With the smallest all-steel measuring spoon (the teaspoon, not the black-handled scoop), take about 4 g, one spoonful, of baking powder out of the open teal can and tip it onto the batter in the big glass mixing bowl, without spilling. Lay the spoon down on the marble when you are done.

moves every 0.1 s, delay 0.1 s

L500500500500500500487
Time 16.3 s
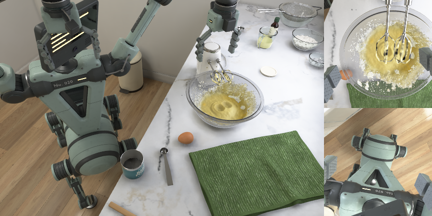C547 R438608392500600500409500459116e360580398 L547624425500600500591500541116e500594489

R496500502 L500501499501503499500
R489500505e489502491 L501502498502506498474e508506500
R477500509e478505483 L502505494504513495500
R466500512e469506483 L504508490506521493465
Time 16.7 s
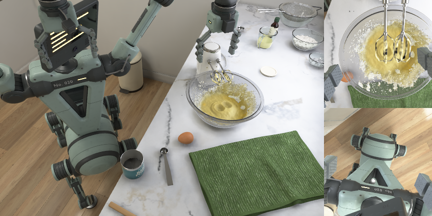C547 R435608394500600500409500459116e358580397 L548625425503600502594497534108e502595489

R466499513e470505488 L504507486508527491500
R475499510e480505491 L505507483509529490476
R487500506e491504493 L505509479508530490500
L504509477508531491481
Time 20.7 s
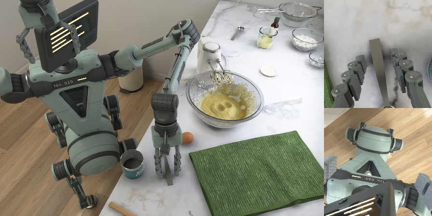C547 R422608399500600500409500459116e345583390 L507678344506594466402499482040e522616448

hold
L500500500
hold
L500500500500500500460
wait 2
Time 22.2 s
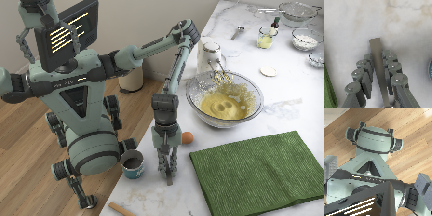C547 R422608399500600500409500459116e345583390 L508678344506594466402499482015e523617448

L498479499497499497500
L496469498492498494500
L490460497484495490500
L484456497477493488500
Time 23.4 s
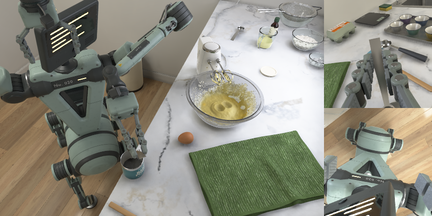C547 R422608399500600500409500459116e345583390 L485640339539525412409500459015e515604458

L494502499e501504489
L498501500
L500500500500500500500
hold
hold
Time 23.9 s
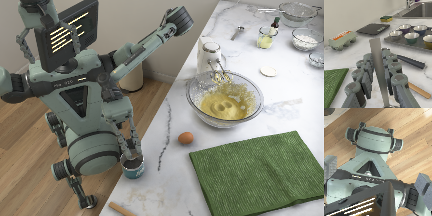C547 R422608399500600500409500459116e345583390 L483640339540518410409500459015e516606452

L500504501499500499500e503505497
L500509502497500498500e507511492
L500517503494500498500e511517486
L499523504492500497500e509518481
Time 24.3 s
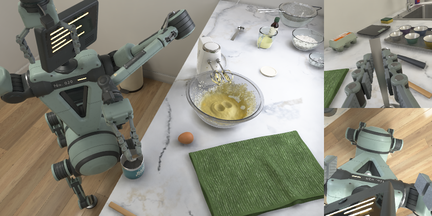C547 R422608399500600500409500459116e345583390 L483643339541514410409501459015e517608450

L498523503494500498500
L498520502496500499500
L499518501498500499500
L500518501
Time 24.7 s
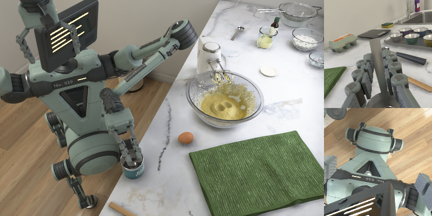C547 R422608399500600500409500459116e345583390 L482653341541505409409500459015e519614443

L500515501501500500500
L500511501503500501500
L500507500507500503500
L500505500509500504500e503498509
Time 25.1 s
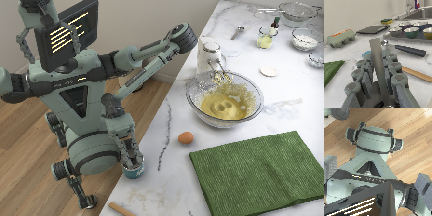C547 R422608399500600500409500459116e345583390 L482659341541508409409500459015e520616440

L500504501510500504500
L500504500510500504500
L500503500511500505500
L501504500512500505500
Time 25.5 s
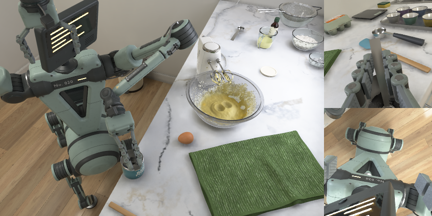C547 R422608399500600500409500459116e345583390 L482660341540524412409500459015e520614444

L501502498512500505500
L502501495513500506500
L502499494513500506500e499496504
L502498494512500505500
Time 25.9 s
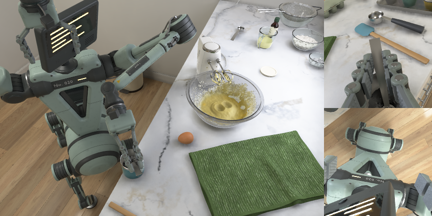C547 R422608399500600500409500459116e345583390 L483661340537544418409500459015e518611447

L503498494512500505500
L503497493513500506500
L503498492514500506500
L504498492515500506500
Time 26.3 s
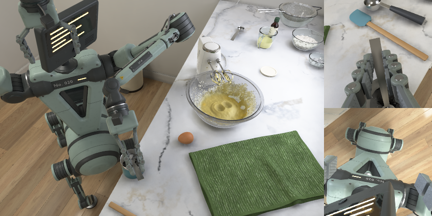C547 R422608399500600500409500459116e345583390 L484660337532562429409500459015e517609447

L503494493512500505500
L502488494508500504500
L502484495505500502500
L502483495503500501500
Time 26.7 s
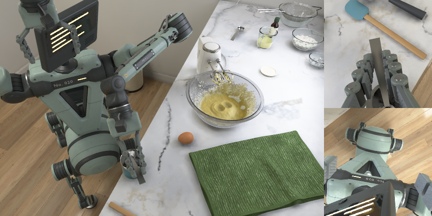C547 R422608399500600500409500459116e345583390 L485656334527575440409500459015e514608443

L502487496
L501492498
L501496499
L500498500e502503499
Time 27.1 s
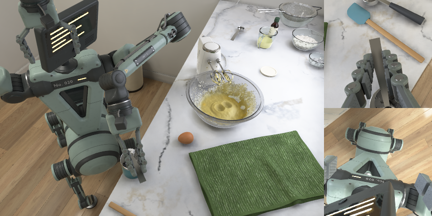C547 R422608399500600500409500459116e345583390 L486651332526576441409500459015e512606442

hold
hold
L506499503502500501500
L514497506505499503500
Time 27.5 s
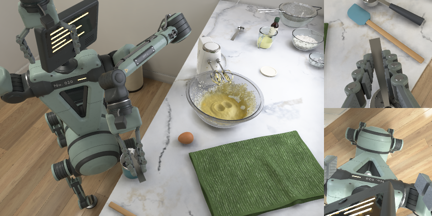C547 R422608399500600500409500459116e345583390 L486651332526577441409500459015e513607442

L526493512509497505500
L535490517512496506500
L540489521513495507500
L541489524513495507500
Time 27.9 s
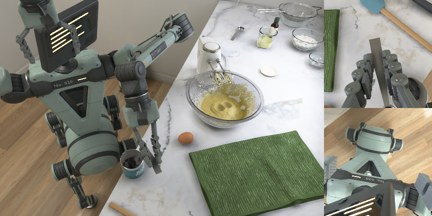C547 R422608399500600500409500459116e345583390 L498648339522586454411498455015e516609444

L542490525512495506500
L542490526510494504500
L543491528508494503500e509507511
L544491529506494502500
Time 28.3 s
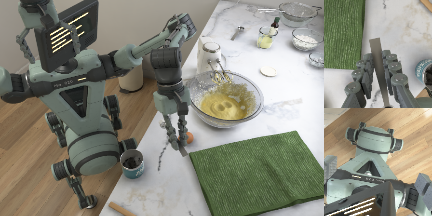C547 R422608399500600500409500459116e345583390 L517643351516594470415498448015e518611448

L544493529503494501500
L543493529501495499500
L543494530501495498500
L543494531501495497500
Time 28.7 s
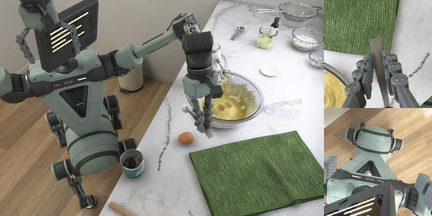C547 R422608399500600500409500459116e345583390 L535640364517595475419499441015e523614456

L543495531501495496500
L543494531501494495500
L542494531501494494500
L542494532501495492500
